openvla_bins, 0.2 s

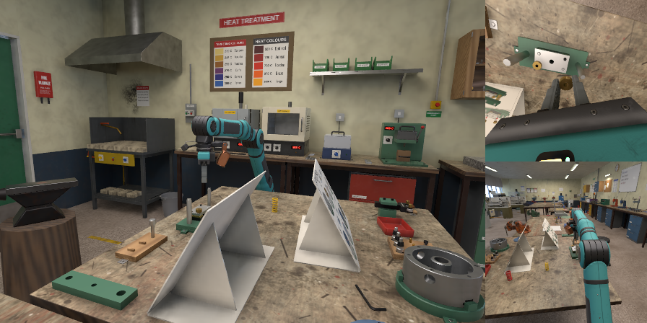R -162 74 1171, -2 99 17, -9 -17 98, 24. Base. Camera 445, 2 -99 -17

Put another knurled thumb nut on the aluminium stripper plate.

121 161 133 127 128 128 0 128 128 128
